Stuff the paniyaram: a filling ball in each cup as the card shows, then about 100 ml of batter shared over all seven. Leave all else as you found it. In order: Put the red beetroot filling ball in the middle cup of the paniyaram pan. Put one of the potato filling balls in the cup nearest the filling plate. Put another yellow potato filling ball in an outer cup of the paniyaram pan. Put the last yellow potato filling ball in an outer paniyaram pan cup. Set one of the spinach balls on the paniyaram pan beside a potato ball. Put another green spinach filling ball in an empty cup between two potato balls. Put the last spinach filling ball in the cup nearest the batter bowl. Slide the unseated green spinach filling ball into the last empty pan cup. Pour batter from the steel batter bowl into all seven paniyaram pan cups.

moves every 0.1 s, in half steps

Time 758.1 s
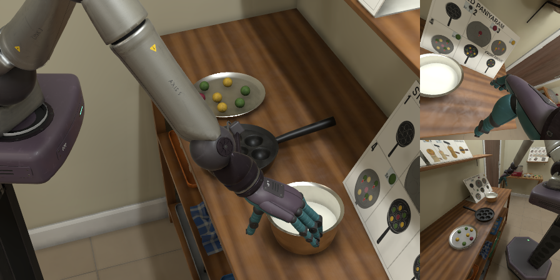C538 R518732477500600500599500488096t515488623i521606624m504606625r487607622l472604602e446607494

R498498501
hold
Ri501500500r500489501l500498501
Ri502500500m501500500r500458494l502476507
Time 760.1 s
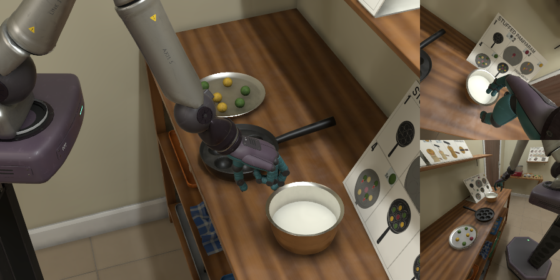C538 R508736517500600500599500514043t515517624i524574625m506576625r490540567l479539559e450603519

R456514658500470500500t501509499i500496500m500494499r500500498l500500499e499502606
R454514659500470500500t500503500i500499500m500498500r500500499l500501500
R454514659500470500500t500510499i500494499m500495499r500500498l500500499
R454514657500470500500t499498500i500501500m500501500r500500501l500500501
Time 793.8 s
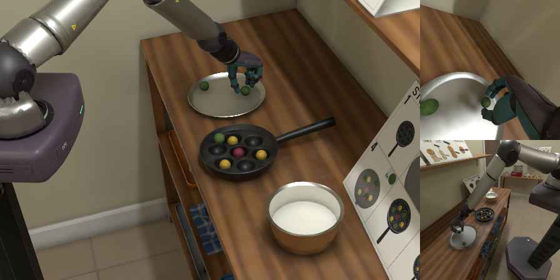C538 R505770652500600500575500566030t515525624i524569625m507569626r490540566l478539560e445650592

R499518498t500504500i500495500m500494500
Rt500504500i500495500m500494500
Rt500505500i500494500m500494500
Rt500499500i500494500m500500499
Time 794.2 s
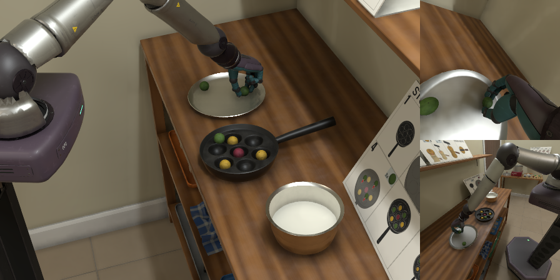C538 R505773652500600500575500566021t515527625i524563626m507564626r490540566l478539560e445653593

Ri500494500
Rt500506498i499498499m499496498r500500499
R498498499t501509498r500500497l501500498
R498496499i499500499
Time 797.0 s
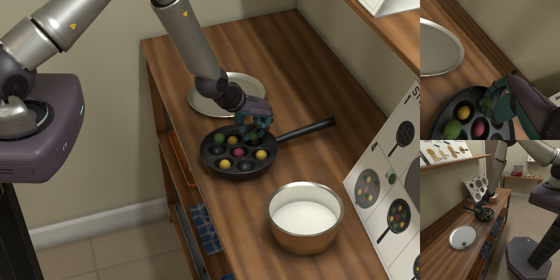C538 R508765593500600500586500551021t515527625i524562626m506563626r490542558l478541553e458630568

R464428567502488499500t500495500i500505500m500505500
R448444600500478500500t500491500i500510500m500511500r500498503l500500502
R438466626500470500500t500494500m500509500r500499505l501497503
R430484638500468500500t500497500r500499504l501498504
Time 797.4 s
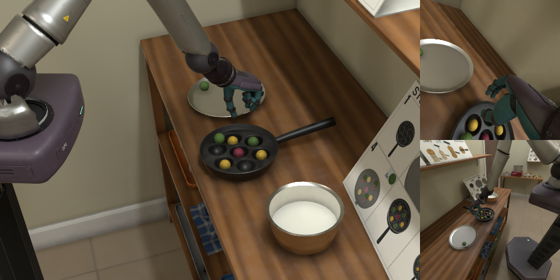C538 R502755608500600500580500560037t515520625i524571625m506573626r490541560l478541554e450623571

R429494640500468500500m500501500l500500503
R428500643500470500500r500500502l500500503
R427502641500470500500
R427506641500470500500r500500502l501499502
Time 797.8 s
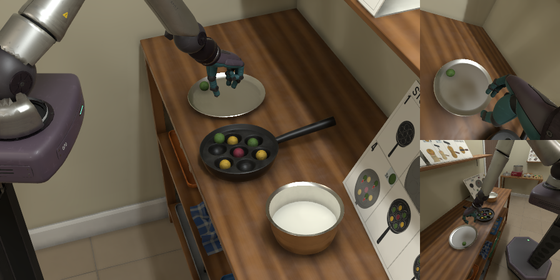C538 R490755632500600500568500573039t515519625i524573625m506574626r490541563l478539558e443625581

R430514638502470499500r500500502
R434524629502470499500
R443538608502476499500
R457548579500484500500r500499501
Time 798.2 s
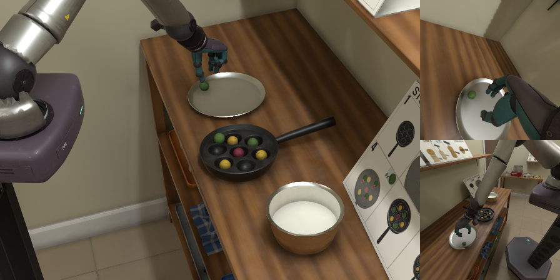C538 R480758654500600500555500583039t515520625i524573625m506574626r490541565l479539559e440633588

R473546548
R486538524
R496522507
R496510501502500499500
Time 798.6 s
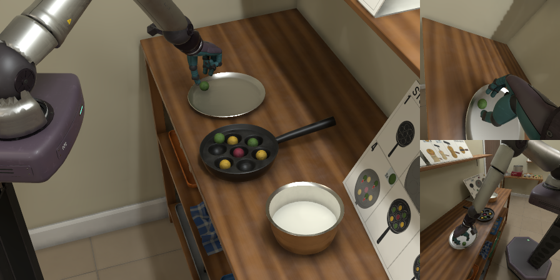C538 R477766661500600499552501585039t515520625i524573625m506574626r490540566l479539559e439641593

hold
hold
hold
R497518497t500506500i500495500m500494500
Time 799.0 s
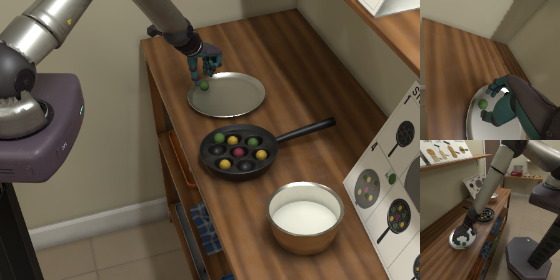C538 R477766661500600500552500585039t515520625i524573625m506574626r490540566l479539559e439641593

R497534497
R497540497t500506500i500495500m500494500
R498532499t500505500i500495500m500494500
R498518499t500505500i500495500m500494500
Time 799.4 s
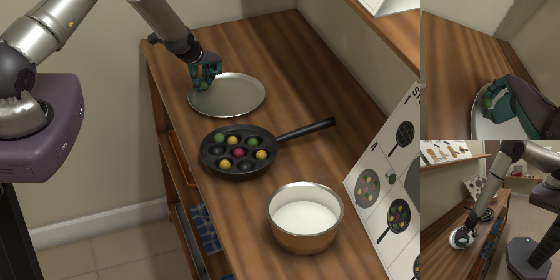C538 R476772661500600500552500585024t515527625i524566626m506566626r490540566l479539559e439646595

Rt500505500i500495500m500494500
Rt500500499i500494500m500499500
Rt500500499i500494500m500500499
Ri500494500
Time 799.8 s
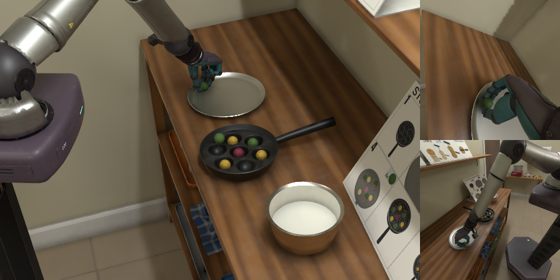C538 R476773661500600500552500585021t515526624i524561626m506564626r490540566l479539559e439646595

Rt500506499i499499499m500496498
Rt501510499i499499499m500494499r500500498l500500498
R499498496t501508499i499500499m500496499r500500497
R499484498i500498499l500500497
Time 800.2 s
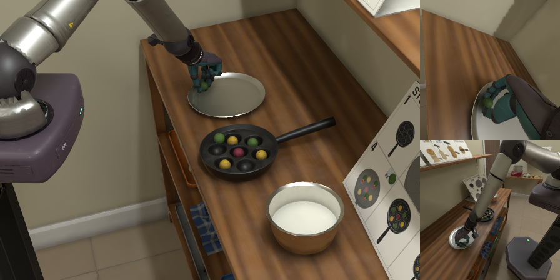C538 R476773661500600500552500585019t515528625i524562626m506563626r490540564l479539558e439646595

R499468498m500496499r500500497
R500438492l500501498
R503416479r500501498l500501498
R514408443500508500500r500501498
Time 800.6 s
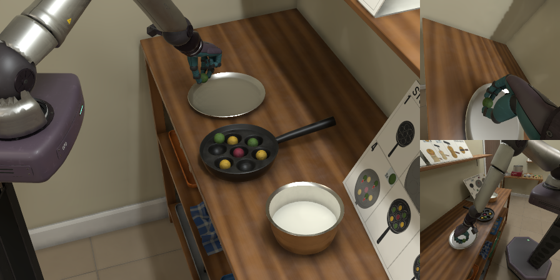C538 R477763659500600500552500585019t515528625i524561625m506563626r491540561l479540555e439639592

R525416407500518500500t500507498l500501498
R537440373500526500500m500495498r499501498
R541464355500530500500t500508498i499497499
R545484346500532500500r499501498
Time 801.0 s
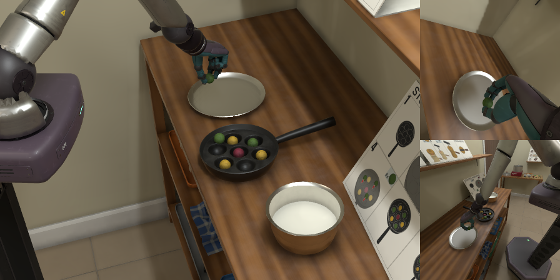C538 R483753638500600501564499577019t515528624i524561625m507563626r490541559l478541553e438625584

R544494344498532501500l500500499
R544498344498532501500e521474461
R544498344500532500500r500501499e526478458
R542498344500530500500e531482453
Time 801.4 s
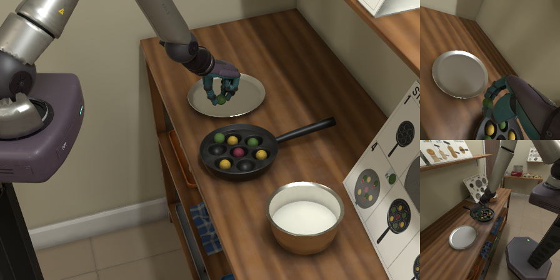C538 R490753612500600500577500563019t515528624i524561625m507563626r490542558l478541553e442620577

R544498344500530500500
R544502344498530501500
R544508344500532500500
R542522351500532500500
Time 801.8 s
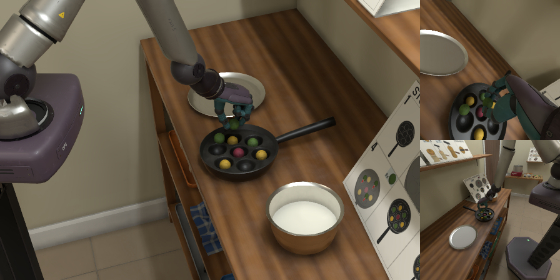C538 R498754586500600500587500549019t515528624i524561625m507563626r490542558l478541552e449618567

R537540364500528500500
R526560400498520501500
R515572438
R505566472m499494497
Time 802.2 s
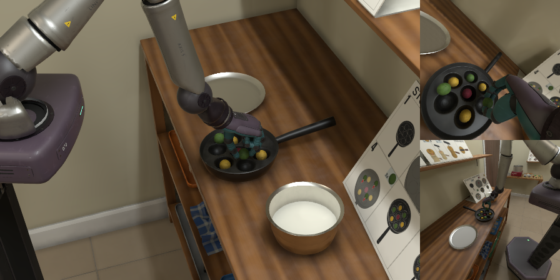C538 R502764571499600500592501539019t515528624i524561625m507563626r490542558l478541552e458625561

R501548487
R498526494
hold
hold
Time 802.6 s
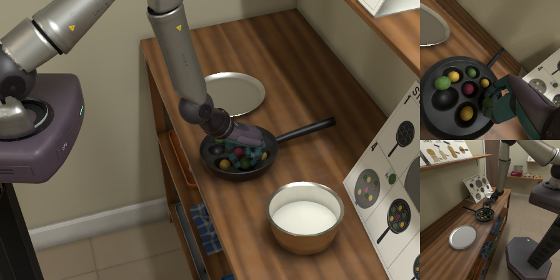C538 R502768570500600500592500539019t515528624i524561625m506562625r490542558l478541552e461631562

hold
Rt500506499i500498500m500496499
Rt500502500i500499500m500499500
Rt500499500i500501500m500501500
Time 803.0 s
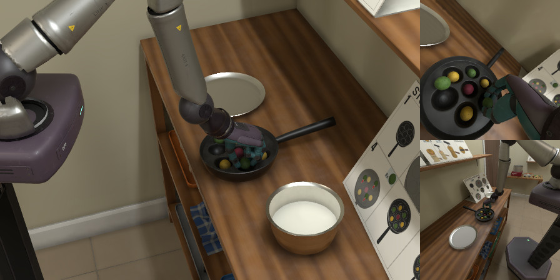C538 R503768570500600500592500539020t516528625i524561626m506563626r490542558l478541552e461631562

Rt500497500i500503500m500503500
Rt500495500i500505500m500505500
Rt500490500i500512500m500511500r500498503l501499502
Rt499489500i500510500m500509500r500499505l501498503
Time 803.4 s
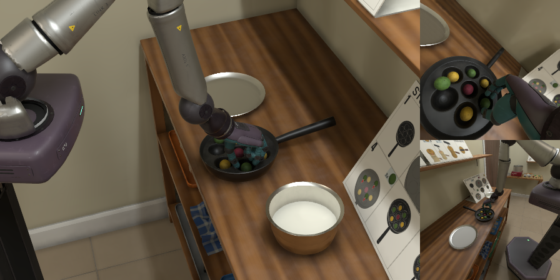C538 R503768570500600500592500539031t516523624i524568625m506570625r490541559l478540553e461631562

Rt499489500i500506500m500505500l501499505
Rt499495500i500505500m500503500r500500504
Rt500502500r500500502l500500503
R498498501t500504500i500504500m501502500r500500502
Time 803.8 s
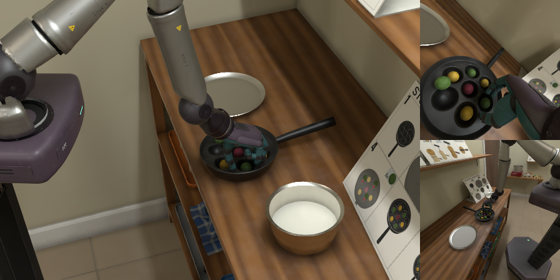C538 R503768570500600500592500539043t515516624i524573625m506574625r490541564l479539558e461631562

R498486501i500502500m501501500r500499502l500500502
R496470501t501508499i500497500m500497499r500499501l501500500
R490452509502494499500t501512498i499493499m500494499r500500498l501501498
R483442521502488499500t501515497i499491499m499492498r500500497
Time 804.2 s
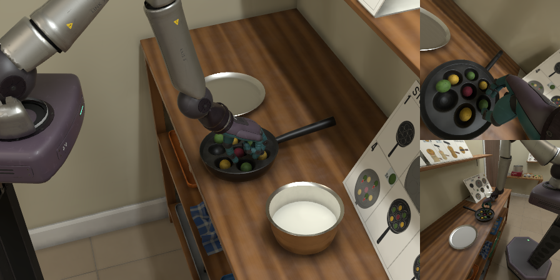C538 R502763571500600500592500540029t516526623i523570625m506571624r490541564l479540558e460627561

R472452536500472500500t499496501i500502501m500502501r500500501l500500501e478456487
R465466548500458500500i501505501e486470487
R457484559500448500500t499490502r500500502e498484484
R455492565500444500500r500500501
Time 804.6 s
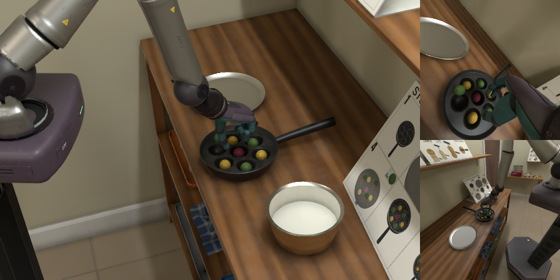C538 R496758579500600500580500560038t515521624i524573625m506573625r490540565l479539559e457621559

R453498566500444500500
R455500563502446499500
R460502554502452499500
R468506543502462499500
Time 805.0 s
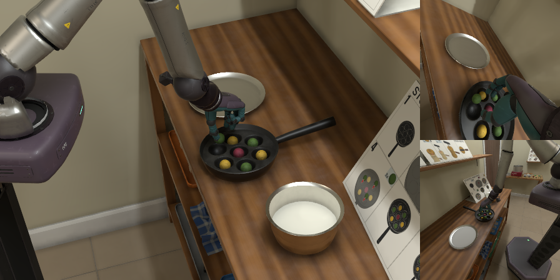C538 R490759590500600500558500581038t515520624i524574625m506574625r490540566l479539559e458621557

R478512528500474500500
R484516519
R490512509
hold
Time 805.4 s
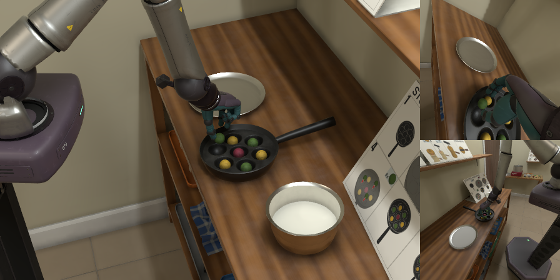C538 R487761593500600500551500586038t515520624i524574625m506574625r490540566l479539559e460623557

hold
hold
R498518499t500506500i500495500m500495500
R496536499
R496542499i500495500m500495500
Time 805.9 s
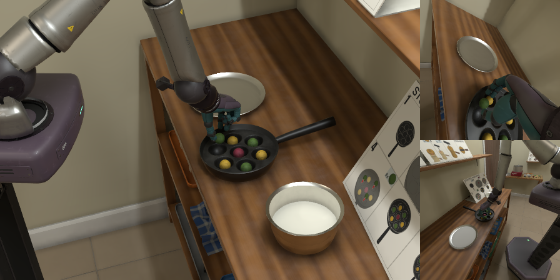C538 R487764593500600500551500586031t515524624i524570625m506570625r490540566l479539559e461626558

R496532499t500505500i500495500m500495500
R498518499t500504500i500495500m500495500
Rt500504500i500495500m500495500
Rt500499500i500495500m500499500
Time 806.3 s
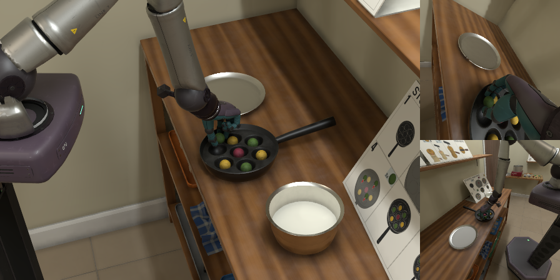C538 R487768593500600500551500586022t515528625i524565626m506566626r490540566l479539559e462630560

Rt500503499i499499499m500499499
Rt501508498i499498499m500497499r500500498l500500498
Rt501508498i499500499r500500497
Rt501505499i500499500l501500497
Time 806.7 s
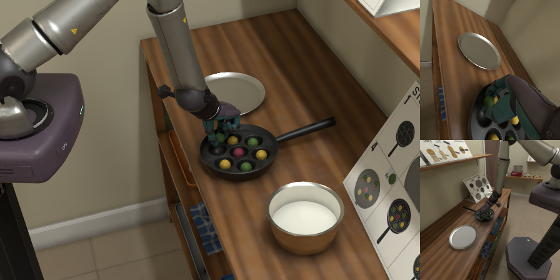C538 R487768593500600500551500586020t515530624i523564625m506565625r490540564l479539558e462630560

R498496499t500504499r500500497
R496492493i500498500r500500497l501501498
R496488485l500501498
R495492472
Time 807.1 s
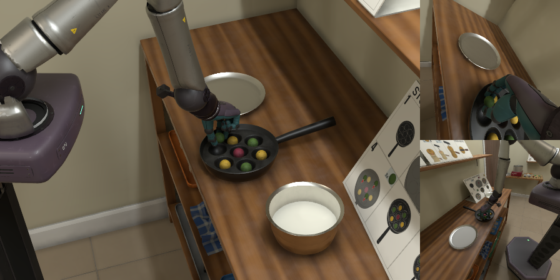C538 R487767593500600500551500586020t515530624i524564625m506565626r490540561l479540555e462629559

R493498465r500501499
R491506465r500501499l500500499
R493510475
R496510485t499505499i500497499m500496498r500501499
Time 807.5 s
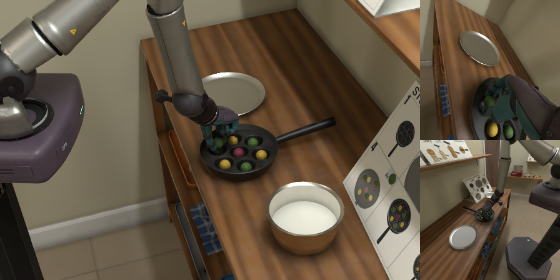C538 R486768587500600500551500586020t515529624i524564625m506565626r490541560l479540554e463629557

hold
Rt499506499r500501499
Rt500506499i500499500m500497499l500501499
R498498499
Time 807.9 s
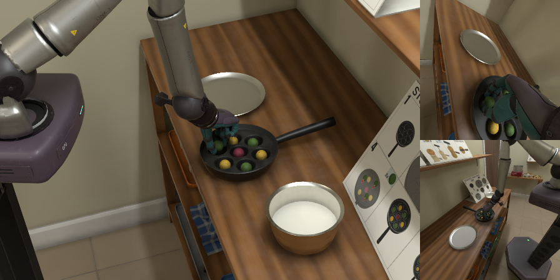C538 R486769587500600500551500586019t515529624i524563625m506564625r490542559l478540554e464630557

hold
Rt500503499m500498499
Rt500499500i500499500m500499500l500499501
Rt500497500i500502500m500502500
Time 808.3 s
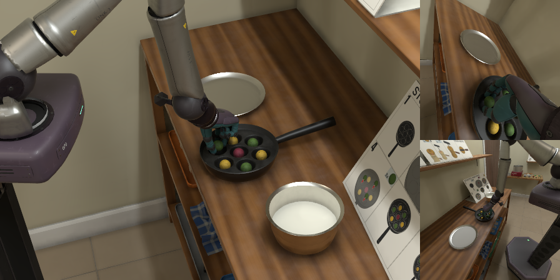C538 R486769587500600500551500586020t515529624i524563625m507565625r490542559l478541553e464630557

Rt500496500i500504500m500504500
Rt500491500i500510500m500509500r500500502l500500501
Rt500489500i500511500m500510500r500498503l501499502
Rt500488500i500512500m500510500r500498504l501499504
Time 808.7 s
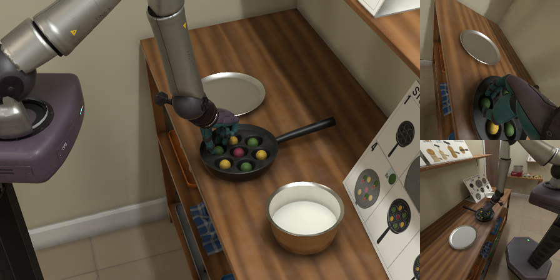C538 R486768587500600500551500586032t515525624i524570625m507573625r490542560l478540555e464630557

Rt500490500i499509500m500503500r500498504l501499504
Rt500498500m500500501l500500503
Rt501501500m500501500r500500503l500500502
Rt501512499i500495500m500497499r500501501l501500500
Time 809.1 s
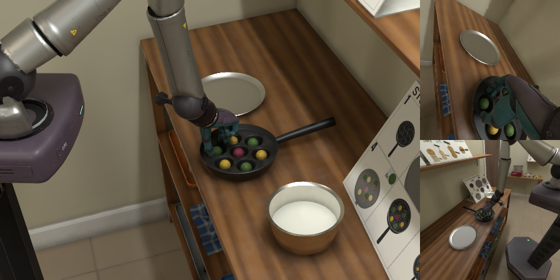C538 R486768587500600500551500586045t515517624i523579625m507576625r490540565l479539559e464630557

Rt502522496i500488499m499492498r500501498l500500498
Rt503531491i499483497m499486496r500500497l501500497
Rt502521493i499486497r500500497
R498492499t499483504i501506501m501505502r500500502l500500502
